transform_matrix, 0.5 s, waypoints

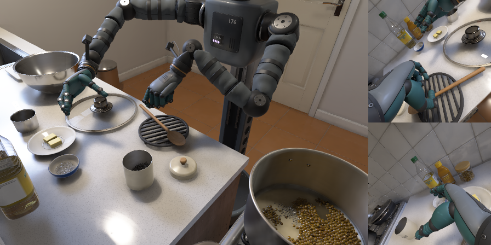R 603 -170 1013, 18 94 -29, 98 -19 -1, 96, tips 15 -13 123, 21 105 124, 3 106 126, -13 107 121, -28 105 102. L 411 -54 946, 1 -8 -100, -97 25 -3, 17, tips 17 -25 106, 17 -70 108, 6 -44 74, -10 -40 66, -21 -39 60. Camera 914 475 1418, -62 -51 -59, -65 76 2
right matrix: 0.061 0.981 0.182 0.603 0.280 -0.192 0.941 -0.170 0.958 -0.006 -0.286 1.013; gripper: 0.096; thumb: 0.015 -0.013 0.123; index: 0.021 0.105 0.124; middle: 0.003 0.106 0.126; ring: -0.013 0.107 0.121; little: -0.028 0.105 0.102
left matrix: -0.257 -0.966 0.011 0.411 -0.963 0.255 -0.084 -0.054 0.078 -0.032 -0.996 0.946; gripper: 0.017; thumb: 0.017 -0.025 0.106; index: 0.017 -0.070 0.108; middle: 0.006 -0.044 0.074; ring: -0.010 -0.040 0.066; little: -0.021 -0.039 0.060

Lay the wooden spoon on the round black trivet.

right matrix: 0.061 0.981 0.182 0.603 0.280 -0.192 0.941 -0.170 0.958 -0.007 -0.286 1.013; middle: 0.004 0.107 0.126; little: -0.028 0.104 0.103
left matrix: -0.258 -0.966 0.010 0.411 -0.963 0.256 -0.083 -0.054 0.078 -0.031 -0.996 0.954; gripper: 0.018; thumb: 0.017 -0.024 0.106; index: 0.017 -0.070 0.107; ring: -0.010 -0.040 0.065
